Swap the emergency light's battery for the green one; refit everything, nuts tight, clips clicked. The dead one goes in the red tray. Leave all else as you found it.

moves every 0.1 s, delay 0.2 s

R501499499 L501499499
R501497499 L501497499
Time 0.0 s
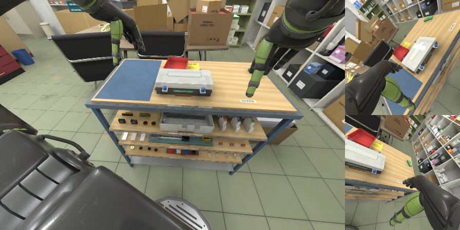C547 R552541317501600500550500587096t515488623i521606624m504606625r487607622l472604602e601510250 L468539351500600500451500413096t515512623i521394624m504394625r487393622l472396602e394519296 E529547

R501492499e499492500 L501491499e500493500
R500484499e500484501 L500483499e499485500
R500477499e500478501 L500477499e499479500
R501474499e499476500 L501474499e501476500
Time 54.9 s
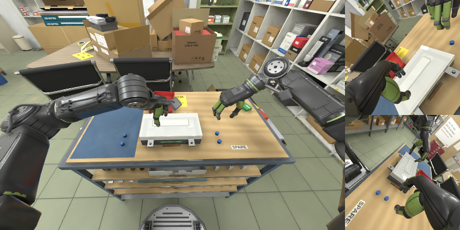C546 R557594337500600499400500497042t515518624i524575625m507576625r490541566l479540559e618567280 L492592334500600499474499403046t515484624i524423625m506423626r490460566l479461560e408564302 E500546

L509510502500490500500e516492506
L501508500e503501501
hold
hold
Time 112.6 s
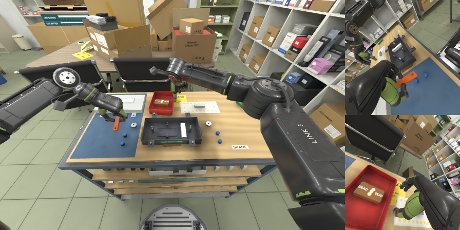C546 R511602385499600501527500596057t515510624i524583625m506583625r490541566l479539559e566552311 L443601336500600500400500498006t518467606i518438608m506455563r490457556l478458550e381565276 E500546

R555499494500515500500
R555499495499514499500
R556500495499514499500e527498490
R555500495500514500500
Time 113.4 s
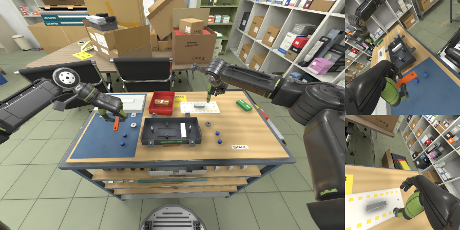C546 R559603380500600500565500576057t515510624i524583625m506583625r490541566l479539559e593551303 L442601336500600500400500498006t518467606i518438608m506455563r490457556l478458550e380565276 E500546

R554499495500514500500
R554499495500515500500
R555499495500515500500
R553500495500514499500
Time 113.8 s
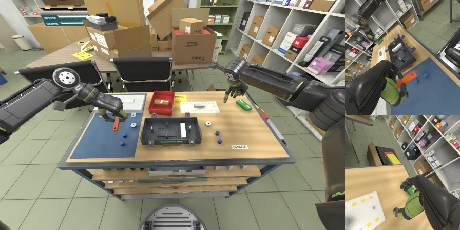C546 R582603378499600500580500560057t515510624i524583625m506583625r490541566l479539559e603550297 L442601336500600500400500498006t518467606i518438608m506455563r490457556l478458550e380565276 E500546

R550502494500514499500
R536508496500510500500e504501496
R519514498500505500500
R506514499
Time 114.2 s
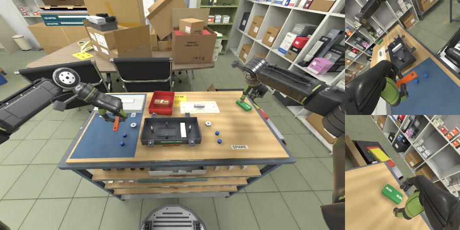C546 R604603376500600500591500541057t515510624i524583625m506583625r490541566l479539559e608552293 L442600336500600500400500498006t518467606i518438608m506455563r490457556l478458550e380565276 E500546

R500509499
R500502499
hold
hold
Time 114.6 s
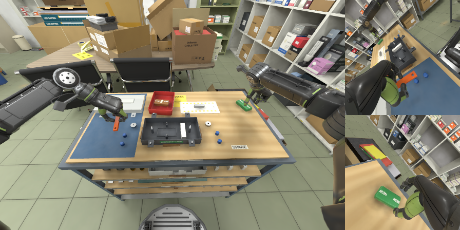C546 R610609376500600500593500537057t515510624i524583625m506583625r490541566l479539559e609553292 L442601336500600500400500498006t518467606i518438608m506455563r490457556l478458550e380565276 E500546

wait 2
R499499498
R498499498
R499499499
hold
R500499499
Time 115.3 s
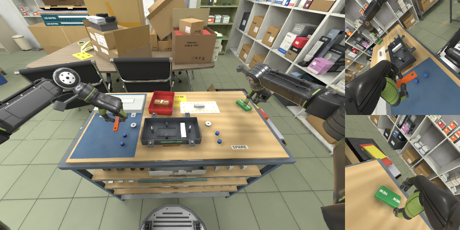C546 R609609375500600500593500537057t515510624i524583625m506583625r490541566l479539559e609553292 L442601336500600500400500498006t518467606i518438608m506455563r490457556l478458550e380565276 E500546

R500500499
R499507499
R497515500
R496519501
R497517501
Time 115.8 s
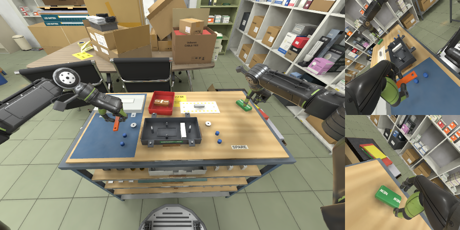C546 R609610376500600500593500537057t515510624i524583625m506583625r490541566l479539559e608554292 L442601336500600500400500498006t518467606i518438608m506455563r490457556l478458550e380565276 E500546

R499510500
R499502499500499500500
hold
Rt500505500i500495500m500495500
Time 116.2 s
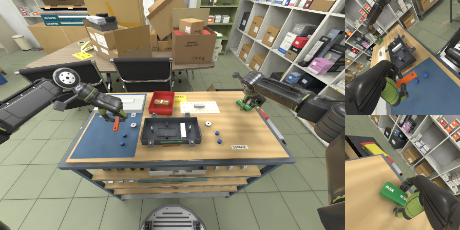C546 R608618376500600500593500537057t515510624i524583625m506583625r490541566l479539559e607557293 L442601336500600500400500498006t518467606i518438608m506455563r490457556l478458550e380565276 E500546

hold
Rt500505500i500495500m500495500
Rt500504500i500495500m500495500
Rt500504500i500495500m500495500
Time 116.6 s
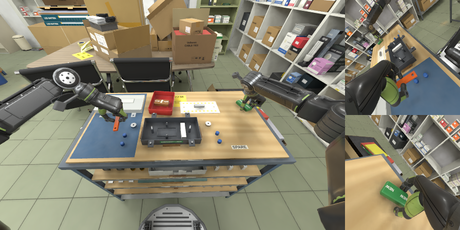C546 R608618376500600500592500538051t515514624i524580626m506580625r490541566l479539559e607557293 L442601336500600500400500498006t518467606i518438608m506455563r490457556l478458550e380565276 E500546

Rt500504500i500495500m500495500
Rt500504500i499500500m500495500
Rt500507499i499496499m500497499
Rt501523495i499489498m500490497r500500498l500500498
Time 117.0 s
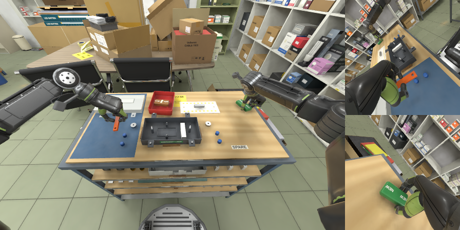C546 R608618376500600500592500538042t515517625i524575626m506574626r490541566l479539559e607557293 L442601336500600500400500498006t518467606i518438608m506455563r490457556l478458550e380565276 E500546

Rt503537487i499481495m500483493r500500497
Rt504541484i498479494m499480492l501500497
Rt504541484i498478494m499478492r500500497
Rr500500497l501501497
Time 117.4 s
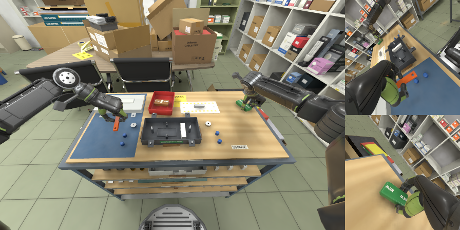C546 R608618376500600500592500538038t515520624i524573625m507573625r490541564l479539558e607557293 L442601336500600500400500498006t518467606i518438608m506455563r490457556l478458550e380565276 E500546

Ri498477494
Rr500500497l500500498
R500497499t505541484l500500498
R500491499
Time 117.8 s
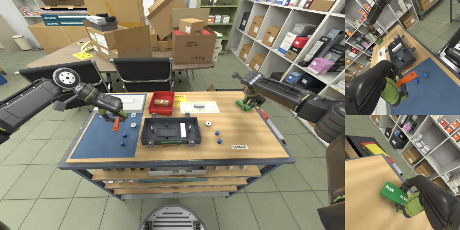C546 R608618376500600500592500538037t515520624i524573625m506573625r490541560l479540554e607557293 L442601336500600500400500498006t518467606i518438608m506455563r490457556l478458550e380565276 E500546

R500484499r500501498l500501498
R500474499
R499466498
R492464496501498500500r499501499l500501499 Lt499496498
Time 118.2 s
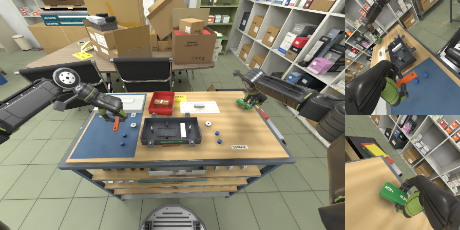C546 R608614376500600499592500538037t515520624i524573626m506573625r490541558l479540552e607556293 L442601336500600500400500498006t518467606i518438608m506455563r490457556l478458550e380565276 E500546

R483467492501495500500e503485498
R470479487500490500500e505488495
R458490482500486500500r500501499e506494494
R452497480500484500500e505499495
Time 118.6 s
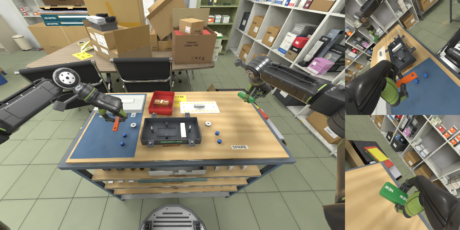C546 R603600374500600501590500543037t515520624i524573626m506573625r490542557l478541551e609551292 L442601336500600500400500498006t517467606i518438608m506455563r490457556l478458550e380565276 E500546

R451498480500484500500e501499499
R451499480499484500500e498500502
R451499480499484500500e496501504
R451499480500484501500e494498505
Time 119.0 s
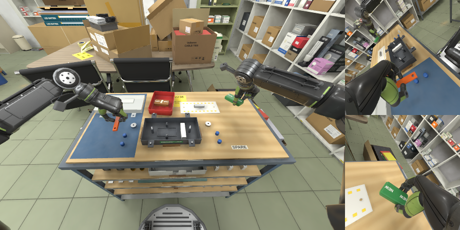C546 R582599366500600500578500563037t515520624i524573626m506573625r490543556l478541551e611549290 L442601336500600500400500498006t517467606i518438608m506455563r490457556l478458550e380565276 E500546

R451499480500484501500
R451499479500483500500
R451497480500483500500
R452500480500484500500
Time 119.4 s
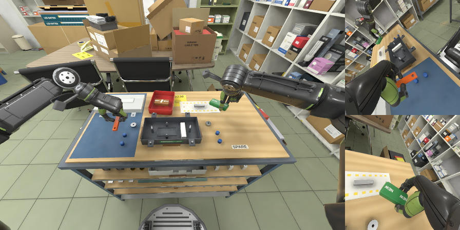C546 R561599358500600500561500580037t515520624i524573626m506573625r490543556l478541551e609548292 L442600336500600500400500498006t517467606i518438608m506455563r490457556l478458550e380565276 E500546

R453499481500485501500e482497513
R452499480500484501500e481495513
R452498480500484501500
R452499479500484500500
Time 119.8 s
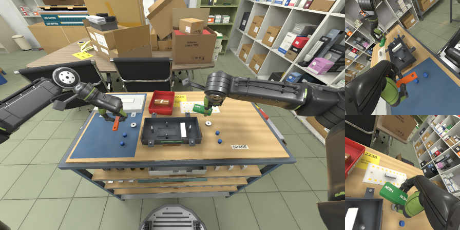C546 R540599350500600500540500592037t515520624i524573626m506573625r490543556l478541551e602548297 L442600336500600500400500498006t517467606i518438608m506455563r490457556l478458550e380565276 E500546

R453499480500484500500
R453499480500484501500
R454499481500484501500e472499512
R460504483500487500500e473500511
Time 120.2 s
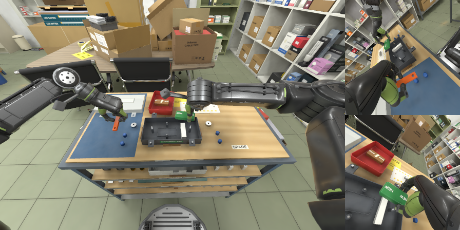C546 R519599342501600500516500599037t515520624i524573626m506573625r490543556l478541551e592548303 L442600336500600500400500498006t517467606i518438608m506455563r490457556l478458550e381565276 E500546

R469509486500490500500e479504508
R483514492500494501500
R496518497
R501511499
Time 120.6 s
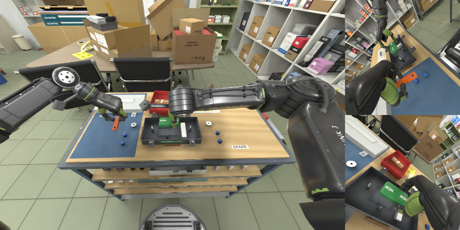C546 R503602336501600500498500600037t515520624i524573626m506573625r490543556l478541551e581547308 L442600336500600500400500498006t517467606i518438608m506455563r490457556l478458550e381564276 E500546

R502506499t506541484m499479492
hold
hold
hold
